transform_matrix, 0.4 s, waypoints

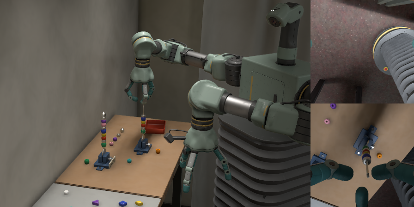R 346 -437 207, 1 -1 -100, -71 70 -1, 28, tips 0 -22 132, 19 11 133, -19 11 132. L 494 170 202, 0 0 -100, 0 -100 0, 142, tips 0 82 147, 71 -41 147, -71 -41 147. Base. Camera 1225 1135 844, -49 -81 -34, -86 51 2
right matrix: -0.702 -0.712 0.008 0.346 -0.712 0.702 -0.011 -0.437 0.003 -0.013 -1.000 0.207; gripper: 0.028; thumb: 0.000 -0.022 0.132; index: 0.019 0.011 0.133; middle: -0.019 0.011 0.132
left matrix: 1.000 0.000 -0.002 0.494 0.000 -1.000 0.001 0.170 -0.002 -0.001 -1.000 0.202; gripper: 0.142; thumb: 0.000 0.082 0.147; index: 0.071 -0.041 0.147; middle: -0.071 -0.041 0.147
base: 0.000 0.000 0.000

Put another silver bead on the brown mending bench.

right matrix: -0.703 -0.712 0.003 0.339 -0.712 0.703 -0.004 -0.431 0.000 -0.005 -1.000 0.143; index: 0.019 0.011 0.132
left matrix: 1.000 0.000 -0.001 0.495 0.000 -1.000 0.000 0.170 -0.001 0.000 -1.000 0.202
